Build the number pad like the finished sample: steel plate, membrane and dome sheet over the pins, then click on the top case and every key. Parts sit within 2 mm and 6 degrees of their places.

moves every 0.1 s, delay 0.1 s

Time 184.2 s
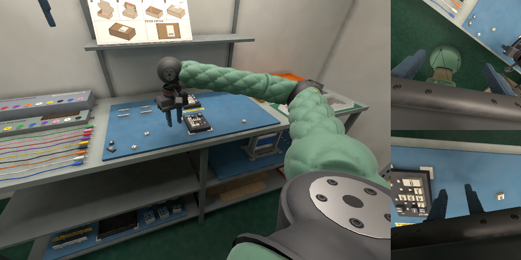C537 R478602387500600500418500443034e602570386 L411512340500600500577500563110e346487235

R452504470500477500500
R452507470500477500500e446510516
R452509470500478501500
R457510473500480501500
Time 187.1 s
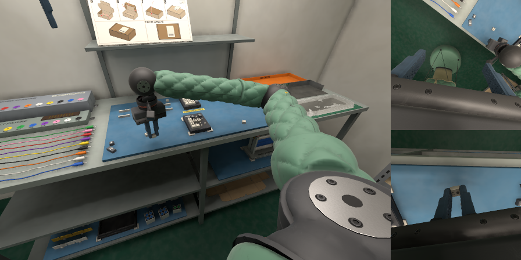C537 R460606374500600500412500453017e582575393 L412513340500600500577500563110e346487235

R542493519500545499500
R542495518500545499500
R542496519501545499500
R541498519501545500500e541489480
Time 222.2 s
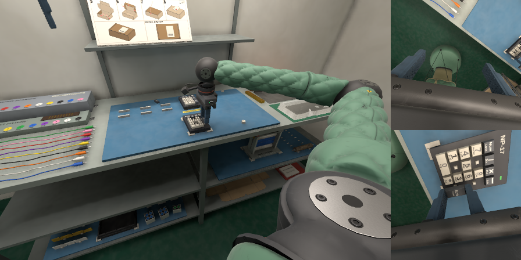C537 R510605400500600500469500595036e631562367 L411513340500600500577500563110e346487235

R500504498
R500505498500499500500
R500503499
R500501499
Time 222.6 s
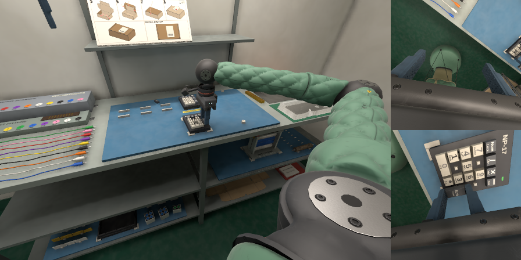C537 R510606399500600500469500595036e631562367 L411513340500600500577500563110e346487235

R500499499500500500510
R500499498500500500504
hold
R500498499
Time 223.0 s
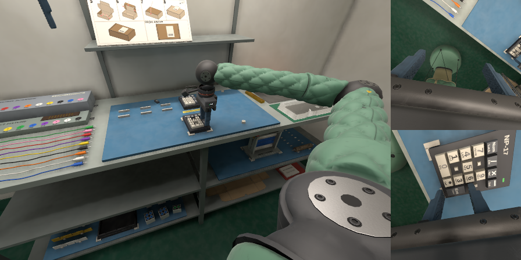C537 R510607399500600500468500595046e632562366 L411513340500600500577500563110e346487235

hold
R500494499
R500491498500500500460
R500492499
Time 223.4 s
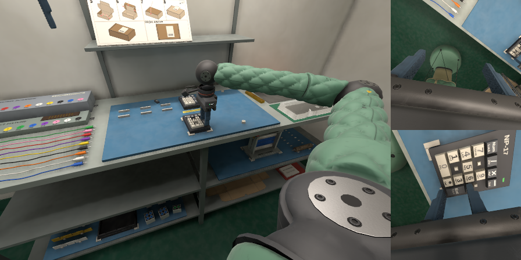C537 R510607399500600500468500595040e632562366 L411513340500600500577500563110e346487235

R500496499
hold
R500499498
R500504499
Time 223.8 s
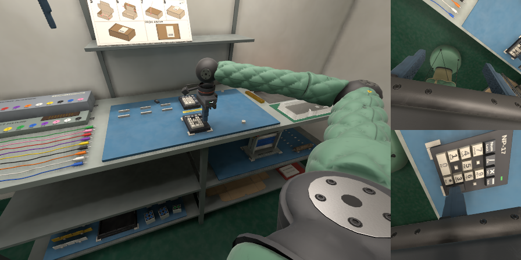C537 R510605399500600500468500595000e631562367 L411513340500600500577500563110e346487235

R500510499
R500513499
R500514499
R500514499
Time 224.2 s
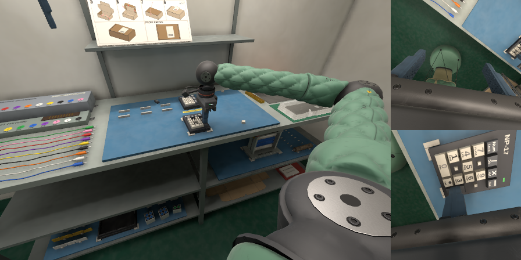C537 R510608400499600500468500595000e632563367 L411513340500600500577500563110e345487236

R500514499500500499500
hold
hold
R500500499
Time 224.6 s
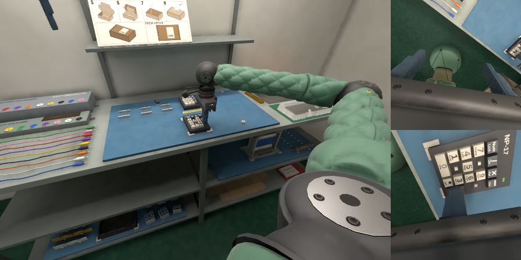C537 R510608401500600501468499595000e631563368 L411513341500600500577500563110e346488237

R501487501500501500534
R504484511500502500500
R508485522500504500500
R513491535500506500500
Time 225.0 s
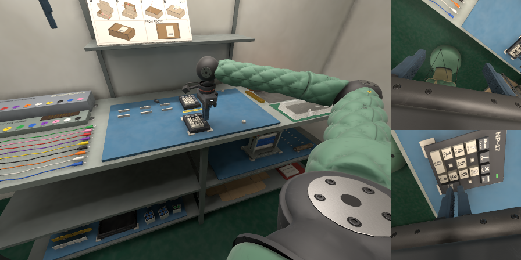C537 R511604403500600500470500595019e631562366 L411513340500600500577500563110e346487236

R516493544501508500500
R518495550501509500500
R517496550500509500500
R517496551500509500500
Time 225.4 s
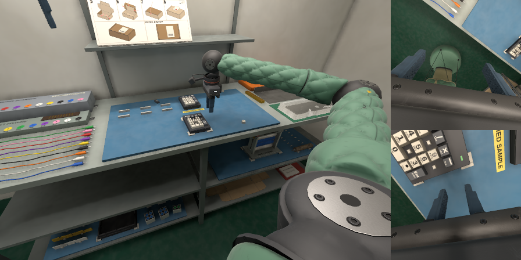C537 R517603419500600500479500598034e631562367 L411513340500600500577500563110e346487235

R517498550501508500500
R517505549501508500500e488502510
R518511551501509499500
R517515551501509499500
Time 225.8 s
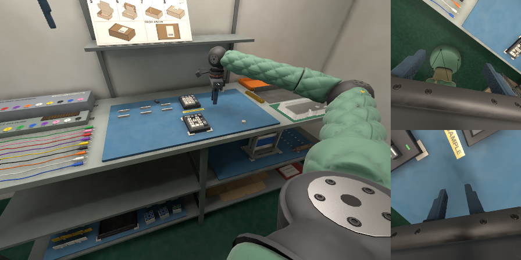C537 R525604442500600499493501600034e628563369 L411513340500600500577500563110e345487235

R517516551501508500500
R517510551501508500500
R517502549501509500500
R517498550501509500500
